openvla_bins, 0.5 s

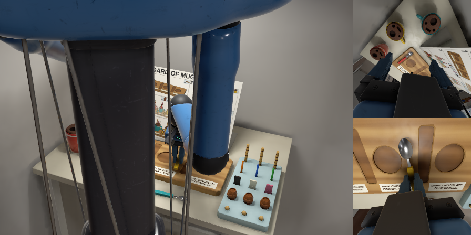R 6 151 1290, -4 86 51, 98 14 -17, 13. L -251 -188 1415, -3 86 51, 96 -13 27, 94. Base. Camera 843, 3 -86 -51

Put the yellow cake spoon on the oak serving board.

154 131 133 126 153 143 25 128 128 128 128 128 128 255 128 128 128
